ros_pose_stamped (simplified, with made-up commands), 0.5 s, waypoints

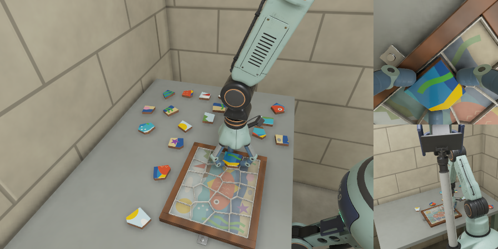R 374 -32 24, 0 -1 -100, -29 96 -1, 53, tips 0 -33 139, 30 17 139, -31 18 139. Base. Camera 315 467 580, 29 -71 -64, -94 -33 -5
pose: {position: {x: 0.3744, y: -0.0318, z: 0.0240}, orientation: {x: 0.146, y: -0.989, z: 0.006, w: 0.000}}
gripper: {position: 0.0525}
thumb: {thumb_x: 0.0000, thumb_y: -0.0331, thumb_z: 0.1386}
index: {index_x: 0.0299, index_y: 0.0172, index_z: 0.1389}
middle: {middle_x: -0.0305, middle_y: 0.0176, middle_z: 0.1390}
base: {forward: 0.0000, left: 0.0000, turn_left: 0.000}

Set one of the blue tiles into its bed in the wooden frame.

pose: {position: {x: 0.3743, y: -0.0317, z: 0.0251}, orientation: {x: 0.145, y: -0.989, z: 0.005, w: 0.001}}
gripper: {position: 0.0541}
thumb: {thumb_x: 0.0000, thumb_y: -0.0369, thumb_z: 0.1411}
index: {index_x: 0.0296, index_y: 0.0175, index_z: 0.1393}
middle: {middle_x: -0.0300, middle_y: 0.0169, middle_z: 0.1393}
base: {forward: 0.0000, left: -0.0001, turn_left: 0.000}
